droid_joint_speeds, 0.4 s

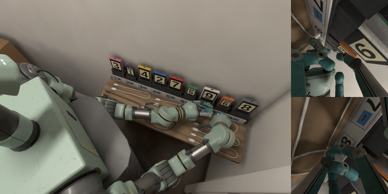R joints 28 1 7 77 47 -79 -17, 661 -176 842, 64 35 -69, 59 35 73, 31, tips 0 28 101, 10 -18 136, -3 -21 134. L joints 24 -6 -46 77 -30 -37 -45, 618 -127 917, 91 -36 -19, 40 86 31, 10, tips 0 0 147, 16 -9 109, -17 -10 108. Torso joints 448. Base. Camera 180 -253 1705, 25 41 -88, 80 -59 -5

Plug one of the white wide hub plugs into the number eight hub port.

[-0.10, 0.03, 0.02, 0.15, 0.06, -0.07, 0.02, 0.90, 0.000, -0.003, -0.007, 0.000, 0.000, 0.000, -0.001, -0.006, -0.002, -0.01, 0.00, 0.00, 0.01, 0.00, -0.01, 0.00, 0.93, 0.000, 0.000, 0.000, 0.000, 0.000, 0.000, 0.000, 0.000, 0.000, 0.000, 0.000, 0.000, 0.000]
